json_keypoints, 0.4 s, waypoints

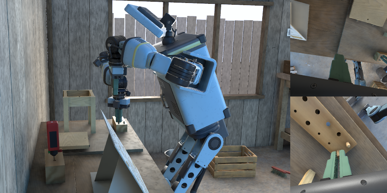R 353 -16 879, -1 -1 -100, -86 51 0, 6. L 419 321 1103, 1 -12 -99, 1 -99 12, 0. Base. Camera 623 1818 1405, -21 -95 -21, -98 21 2
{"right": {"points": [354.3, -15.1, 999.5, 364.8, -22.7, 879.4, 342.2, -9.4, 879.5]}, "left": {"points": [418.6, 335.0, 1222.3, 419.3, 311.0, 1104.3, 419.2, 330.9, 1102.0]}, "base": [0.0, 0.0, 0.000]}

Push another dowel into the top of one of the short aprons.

{"right": {"points": [413.2, -60.2, 1121.8, 419.5, -68.8, 1001.9, 405.4, -54.3, 1001.8]}, "left": {"points": [418.3, 335.0, 1222.7, 419.1, 311.0, 1104.7, 418.9, 331.0, 1102.4]}, "base": [0.1, -0.2, 0.000]}
